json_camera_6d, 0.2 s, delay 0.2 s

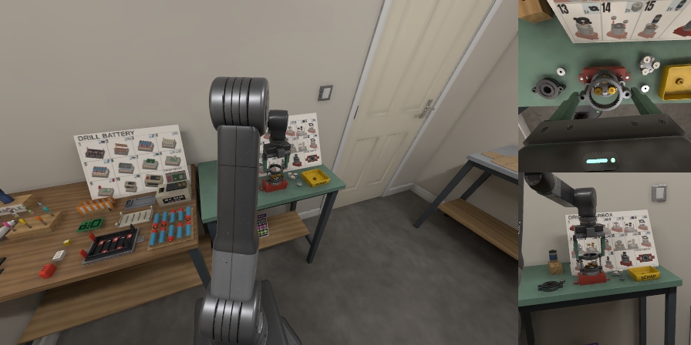R 76 -24 803, 0 80 60, 93 -22 29, 96. Base. Camera 1427, 0 -80 -59
{"arm": {"position": [0.076, -0.024, 0.803], "rotation": [-0.363, -0.555, 0.748, 0.932, -0.216, 0.291], "gripper": 0.096}, "base": [0.000, 0.000, 0.000]}

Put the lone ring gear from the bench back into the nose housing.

{"arm": {"position": [0.076, -0.019, 0.806], "rotation": [-0.319, -0.563, 0.762, 0.948, -0.190, 0.257], "gripper": 0.086}, "base": [0.000, 0.000, 0.000]}
